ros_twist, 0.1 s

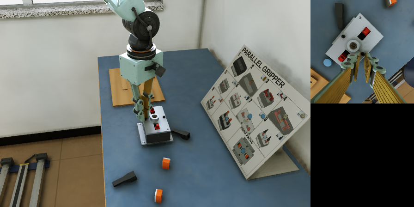R 740 233 95, 0 0 -100, -82 -57 0, 13. Camera 628 -513 710, 16 78 -60, 98 -20 1

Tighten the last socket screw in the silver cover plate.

twist: {linear: {x: -0.006, y: -0.008, z: -0.003}, angular: {x: 0.00, y: 0.00, z: 1.57}}
gripper: {position: 0.013}
